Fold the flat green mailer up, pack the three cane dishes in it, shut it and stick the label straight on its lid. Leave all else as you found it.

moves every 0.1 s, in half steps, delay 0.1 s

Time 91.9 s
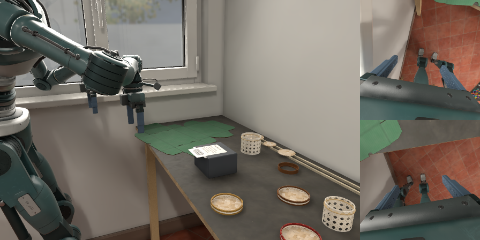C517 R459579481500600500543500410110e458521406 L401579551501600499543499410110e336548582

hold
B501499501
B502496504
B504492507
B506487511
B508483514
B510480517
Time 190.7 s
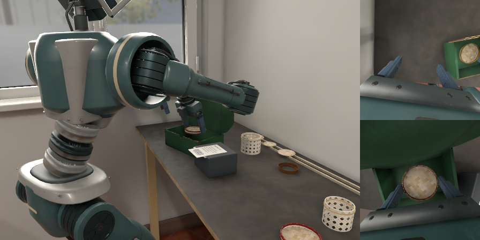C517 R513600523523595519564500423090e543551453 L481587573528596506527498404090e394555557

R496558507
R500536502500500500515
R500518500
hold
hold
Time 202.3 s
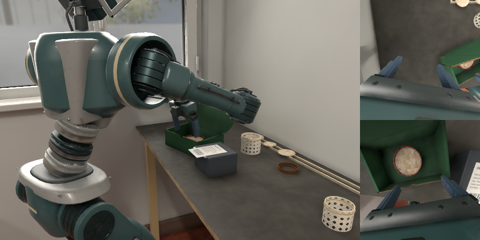C517 R505597508512599510564500423105e546554446 L498579583541591497503496400090e408550557

R499532498 L500500502
R500528500 L500500502500498500500
R500522500500500502500
hold
hold
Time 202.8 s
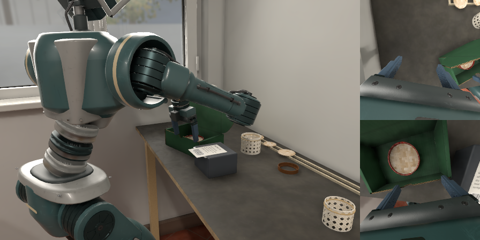C517 R505599507513599510564500423105e545555446 L498578583541591498504496400090e408550557

hold
hold
hold
L501502502
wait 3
L509502490
L514502477
L506504475500502500500
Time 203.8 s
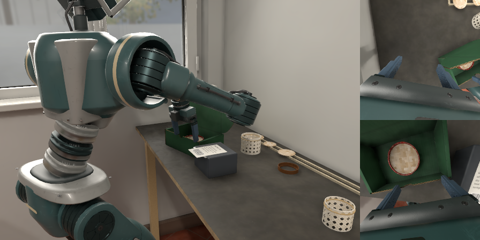C517 R505599507513599510564500423105e545555446 L499578580541591498504496400090e409550557

L495504480e485502503
L488508481496498501500
L487510476494492501500
L483514469492484500500
L476518461489476502500
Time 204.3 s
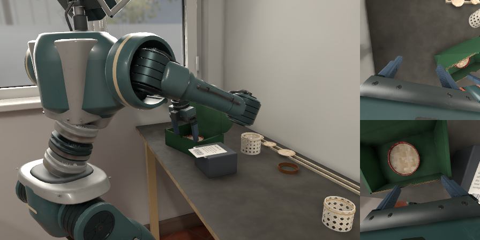C517 R505599508513599510564500423105e545555446 L495579575541591498510493401089e403552557

R498522500 L479518460487472501500
L483516461485468501500
L487516460485468501500
L490516456485468501500
L495512453485466501500
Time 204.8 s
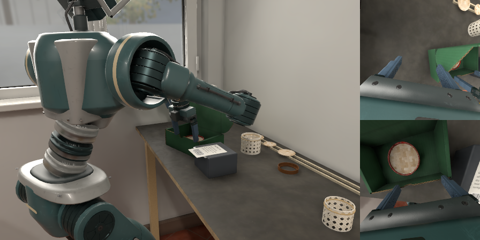C517 R505599508513599510564499423105e545555446 L489583564541591498538481409090e396558555

L501510453485468503500
L509508453485472503500
L519506455487474501500
L528504461492482500500
L533502467494490501500
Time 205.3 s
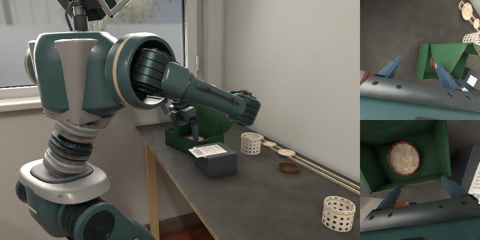C517 R505599508513599510564499423105e545555446 L492584551541591498560471425090e400563552

L523502481
L510502494500500500500
hold
L497500505500500500500
L478502521
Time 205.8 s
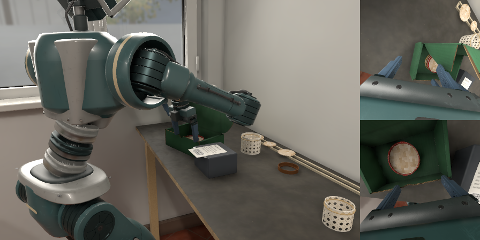C517 R505599508513599510564499423105e545555446 L495584549541591497561471426090e403563552

L462502538
L461502552
L469500558500500500515
L477500552500500502500
R500518498499498504485 L481500537501500504500
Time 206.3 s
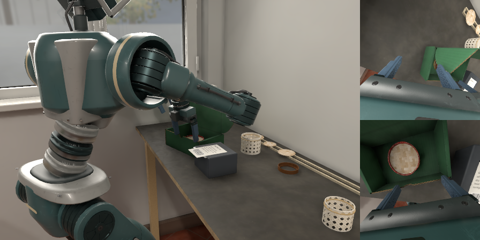C517 R505599508513599510564499423105e545555446 L486584562541591497561471426100e393561554

R504494493 L475506486503500511500
R514468485502494500500 L469510433506500516500
R540456464507486498500 L476512406508502516500e505504497
R560466440509480498500 L490512405508502516500
R572474433509476498500 L515516411506500518500
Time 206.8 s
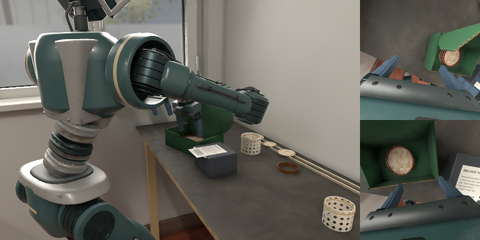C517 R513592499512598515571502429090e552550434 L480586546528596503563484424105e394562553

R574478432509476496500 L536518418506500516500
R579476439511474497500e523454370 L547520423505502514500e587492488
R582474450511472497500e510448375 L551520426505502514500e585472496
R592474469512470495500 L552522430505502514500e585472490
R597476489512470495500 L546524439503502511500e574480483
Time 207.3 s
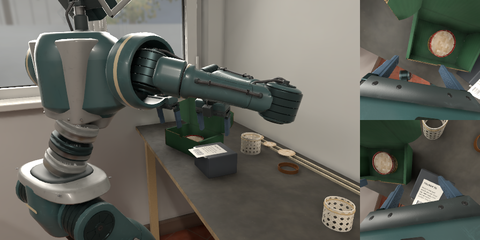C517 R535585485510595528587505451090e557538400 L492592524514599509564498423105e418559550

R599478506512470495500 L527528463502500507500e541484491
R597478517512470493500 L509530488e511494498
R587484531510476494500 L500530498
R575490547507482496500 L500528500
R566496559505486497500 L498526500
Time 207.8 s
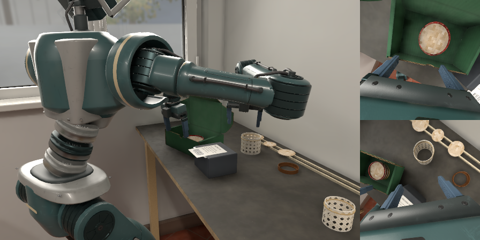C517 R560580491506592539596505474090e556535395 L496598519512599510564500423104e423558548

R556502559502490499500
R534504537502494499500
R511502513
hold
hold
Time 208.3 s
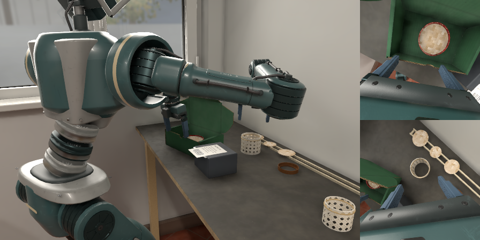C517 R568580499505591541598504479090e557537403 L496598519513599510564499423104e423558548

hold
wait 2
R503504503
hold
R502502500
hold
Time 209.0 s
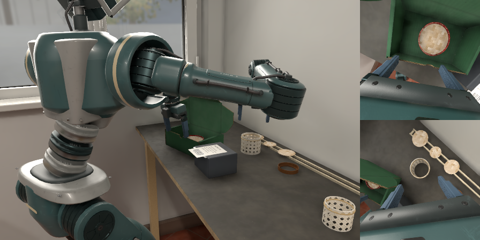C517 R568580499505591541598504479090e557537403 L496598519513599510564499423104e423558548

hold
R495502505
R487502509
R483502510
R483502510500502500500
R481504504
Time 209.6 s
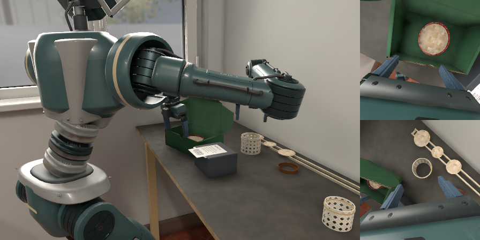C517 R565580500505591541598504479090e558537404 L496598519513599510564499423104e423558548

R480504497
R479508493499504504500
R476510490499508506500
R466514486500514508500
R461518484502524511500
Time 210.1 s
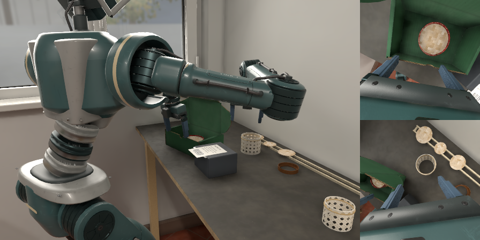C517 R559581498506591541596506473089e557537401 L496598519513599510564499423104e423558549

R456520485503530515500
R457518490502532517500
R458514494501532515500
R455514497501532515500e501500506
R454514503501532515500e502504511
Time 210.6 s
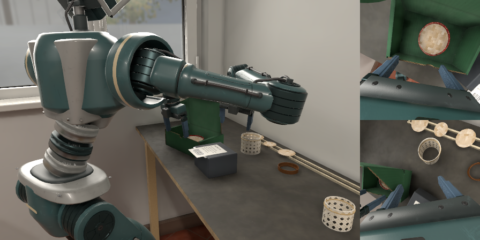C517 R547584494505591541583518448090e556538398 L496598519513599510564499423104e423558549

R455510508501532515500
R456508518501530515500
R458506527501524513500
R467504535500518508500
R475502537501510506500
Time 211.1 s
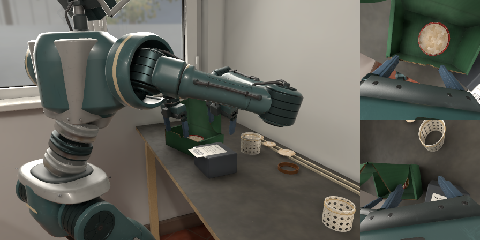C517 R535586498506591541564528428090e557543407 L496598519513599510564499423104e423558548

R486500525501504504500
hold
hold
R504502499
R513502481
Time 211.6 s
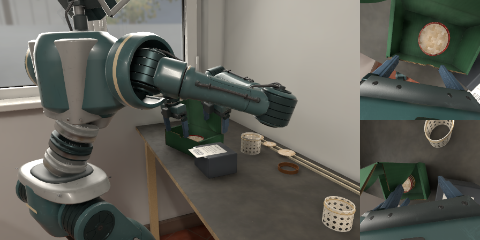C517 R533586502505591541561530426090e556544411 L496598519513599510564499423104e423558548

R526504461
R538504456
R544502461
R550500471
R554498482 L498520500499500504486
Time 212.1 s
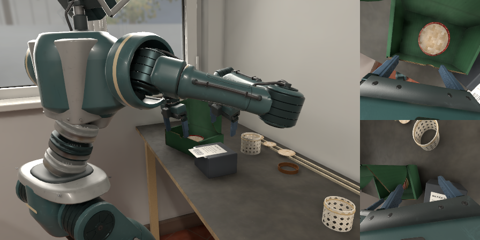C517 R541586492505591541561530426090e556540396 L496598519513599510564499423104e423558548

R545490503 L495496505500500502500
R533480525 L488472516
R519470542 L471458544497500495500
R511468546 L452464569496500491500
R505482532 L444474579495500488500
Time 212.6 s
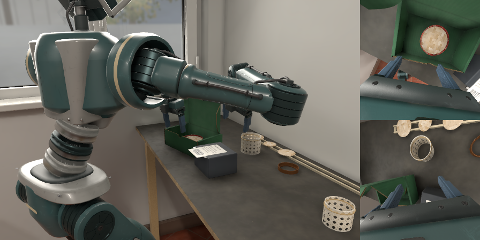C517 R551580497505591541561530426090e557539403 L491591526515599508564497423090e413555554

R502496511 L445476581495500488500
L453474583495498488500
L464474588495498488500
L489472590495500486500
L513470590494498484500
